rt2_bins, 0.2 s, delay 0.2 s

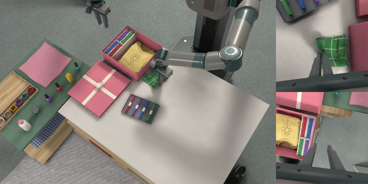R 566 -419 198, 0 0 -100, 3 -100 0, 39. L 616 21 22, -1 -6 -100, -9 -99 6, 6. Base. Camera 1302 512 1527, -32 -33 -89, -59 80 -8

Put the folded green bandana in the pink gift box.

0 128 128 128 128 128 128 177 128 129 141 128 128 128 253 128 128 128
